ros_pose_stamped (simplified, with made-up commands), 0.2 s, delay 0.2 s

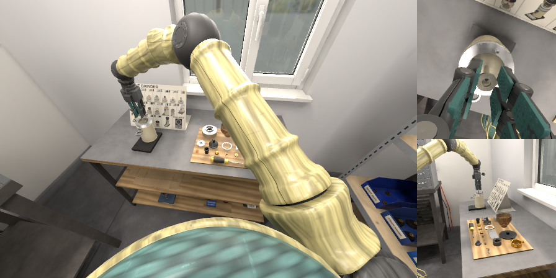R 883 186 212, 1 0 -100, -33 -94 0, 23. Camera 129 -21 665, 69 -18 -70, -26 -97 0
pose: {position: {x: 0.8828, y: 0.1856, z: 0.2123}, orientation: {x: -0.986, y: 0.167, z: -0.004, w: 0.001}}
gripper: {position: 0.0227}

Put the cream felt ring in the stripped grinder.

pose: {position: {x: 0.8822, y: 0.1857, z: 0.2074}, orientation: {x: -0.986, y: 0.167, z: -0.004, w: 0.001}}
gripper: {position: 0.0188}
